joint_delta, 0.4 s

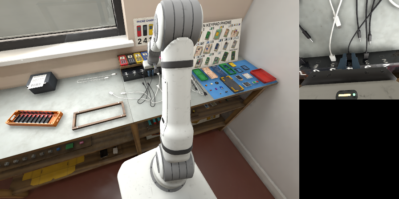R joints 17 25 105 5 35 -14, 610 -151 38, 27 -3 -96, 10 99 0, 15. Torso joints 325. Base. Camera -5 120 572, 59 -25 -77, -39 -92 0

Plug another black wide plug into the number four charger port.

R501501499501506499510
